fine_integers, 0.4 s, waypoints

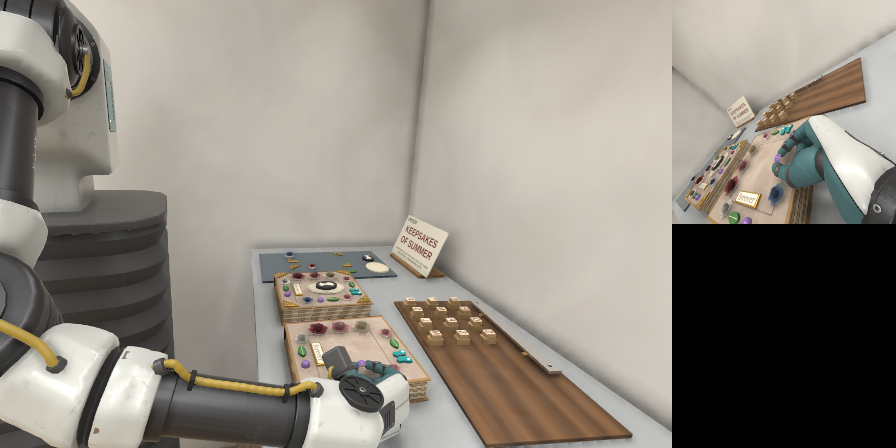R 412 -319 56, 18 96 -23, 98 -18 0, 3, tips 16 34 125, 16 59 126, 7 44 65, -10 42 58, -21 41 52. Base. Camera 150 -733 398, 42 88 -23, 90 -42 5
41195,-31883,5589,-15241,-12698,-12156,269,1619,3391,12462,1638,5906,12582,660,4413,6468,-1032,4226,5762,-2131,4090,5233,0,0,0

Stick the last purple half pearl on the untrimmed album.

41471,-31996,4995,-15233,-12713,-12105,0,1623,4337,12223,1662,5099,12367,652,4406,6487,-1015,4218,5735,-2076,4011,5292,-3,2,-3
